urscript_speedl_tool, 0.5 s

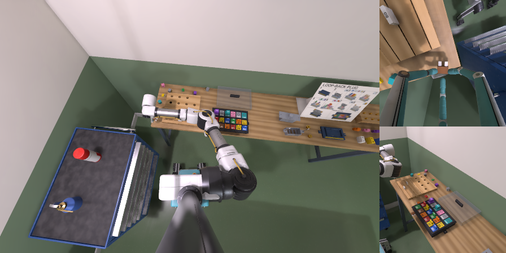R -299 1047 484, -17 98 8, -83 -9 -56, 26, tips 0 -22 199, 18 11 199, -12 7 198. Base. Camera 1092, 0 93 36, 100 0 0

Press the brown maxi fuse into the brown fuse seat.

speedl(in_tool([0.160, -0.217, -0.076, -0.21, -0.16, -0.19]), a=5)
rq_move(239)
set_thumb([0.000, 0.000, 0.000])
set_index([0.000, 0.000, 0.000])
set_middle([0.000, 0.000, 0.000])
set_base([0.000, 0.000, 0.000])
